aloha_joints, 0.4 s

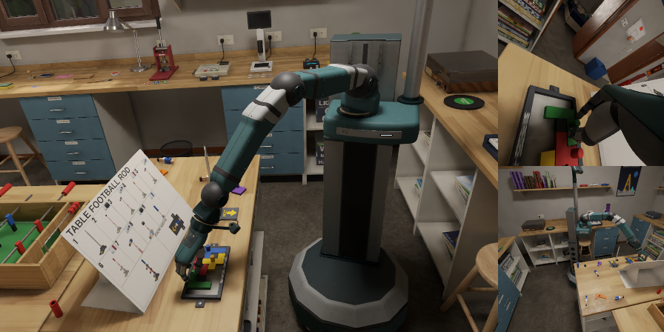R joints 30 72 61 7 -11, 702 -364 834, -1 -12 -99, 93 -37 3, 12, tips 15 28 125, 15 65 126, 6 44 71. Torso joints 703. Base. Camera 1312 106 1608, -79 -34 -51, -34 93 -9
[0.527, 1.258, 1.068, 0.130, -0.185, 0.12, 0.015, 0.028, 0.125, 0.015, 0.065, 0.126, 0.006, 0.044, 0.071, 0.703, 0.000, 0.000, 0.000]

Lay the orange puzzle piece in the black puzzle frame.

[0.527, 1.216, 1.097, 0.143, -0.184, 0.12, 0.015, 0.028, 0.125, 0.015, 0.066, 0.126, 0.006, 0.044, 0.073, 0.703, 0.000, 0.000, 0.000]
